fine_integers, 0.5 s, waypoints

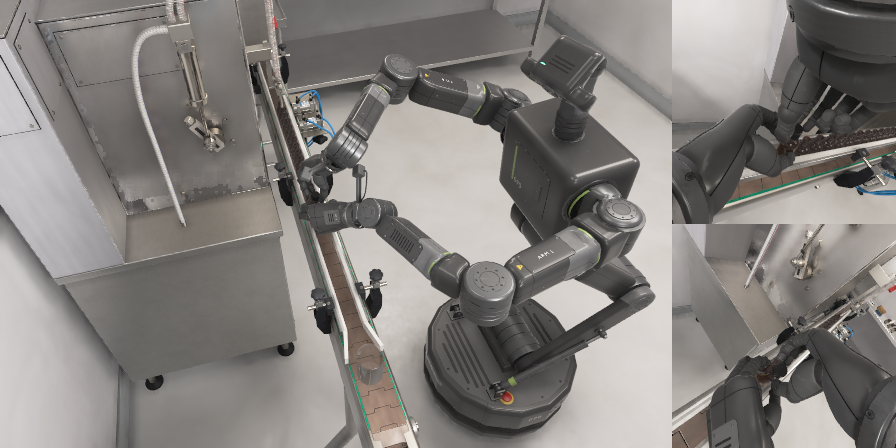R 599 -147 1018, 1 0 -100, 47 -88 0, 30, tips 15 24 124, 24 69 125, 7 69 125, -10 40 66, -21 39 59. L 595 -145 974, 0 -81 -59, -100 0 0, 25, tips 14 -30 124, 24 -70 125, 7 -70 125, -10 -43 56, -22 -42 51. Camera 757 784 1884, -15 -68 -72, -97 26 -4
59869,-14688,101832,30458,7599,96,2995,1495,2434,12423,2422,6919,12542,666,6939,12539,-987,3990,6593,-2111,3900,5948,59544,-14451,97395,16553,-16537,8431,2475,1449,-3012,12368,2380,-7001,12504,661,-6973,12501,-1031,-4308,5557,-2185,-4158,5071

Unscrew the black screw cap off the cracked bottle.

59916,-14490,101832,30461,7647,42,2020,1495,2935,12423,2322,6419,12542,665,6439,12539,-992,3980,6591,-2082,3903,5948,59533,-14493,97419,16608,-16556,8396,985,1949,-6512,10768,2146,-5167,11962,591,-5346,11892,-1055,-4342,5536,-2142,-4154,5068
